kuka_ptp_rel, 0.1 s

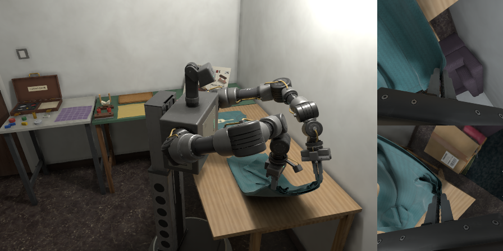R joints 125 26 -113 117 -70 24 13, 465 -186 250, 0 0 -100, -24 -97 0, 5. L joints 106 4 -101 74 -54 10 63, 639 -74 248, 27 -45 -85, 92 -16 37, 5. Torso joints 693. Base. Camera 465 -1146 1044, -31 82 -48, 94 34 -4

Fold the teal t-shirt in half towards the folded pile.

R: PTP_REL {A1 0.01, A2 -0.04, A3 -0.05, A4 -0.09, A5 0.03, A6 0.02, A7 -0.06}
R: GRIP(6.9)
L: GRIP(6.8)
